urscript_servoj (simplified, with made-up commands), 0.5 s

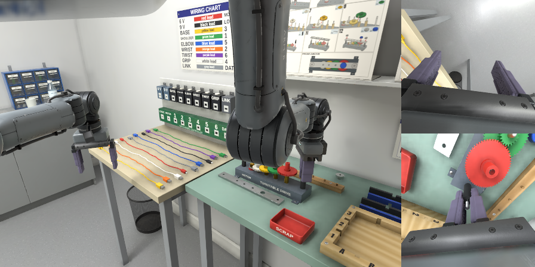R joints 1 0 43 87 15 -87 49, 315 -522 855, 0 0 -100, 96 -29 0, 14. L joints 11 -4 -17 80 2 -92 16, 481 108 896, 0 0 -100, 0 100 0, 94. Torso joints 609. Base. Camera -295 -109 1261, 93 -15 -35, -18 -98 -5
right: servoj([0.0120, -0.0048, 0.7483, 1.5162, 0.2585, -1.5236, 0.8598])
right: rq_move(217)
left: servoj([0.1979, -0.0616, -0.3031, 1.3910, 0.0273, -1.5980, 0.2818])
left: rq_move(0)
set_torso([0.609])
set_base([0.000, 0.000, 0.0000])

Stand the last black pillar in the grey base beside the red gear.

right: servoj([0.0131, -0.0048, 0.7491, 1.5125, 0.2582, -1.5214, 0.8592])
right: rq_move(176)
